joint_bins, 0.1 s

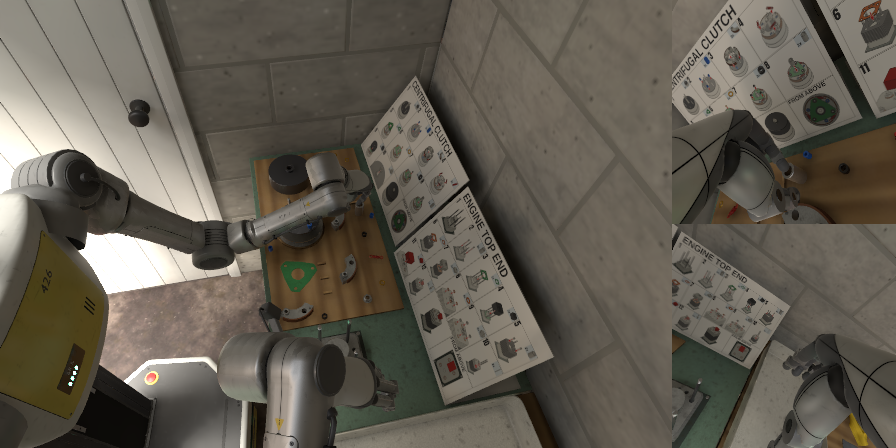R joints 78 53 -53 118 -118 96 -105, 554 -97 344, 0 0 -100, 100 0 0, 104, tips 9 -10 133, 25 112 135, 7 113 135, -11 113 131. L joints 24 12 11 97 -11 -90 19, 632 457 102, -8 10 -99, -86 -51 2, 11, tips 15 -32 134, 16 -71 135, 7 -47 79, -11 -44 71. Torso joints 767. Base. Camera 511 -262 1041, 6 57 -82, 100 -7 2

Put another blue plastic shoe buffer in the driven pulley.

128 128 128 128 128 128 128 255 128 128 128 128 128 128 128 128 128 128 128 128 138 129 128 105 120 132 142 28 128 128 128 128 128 128 128 128 128 128 128 128 128 128 128 128
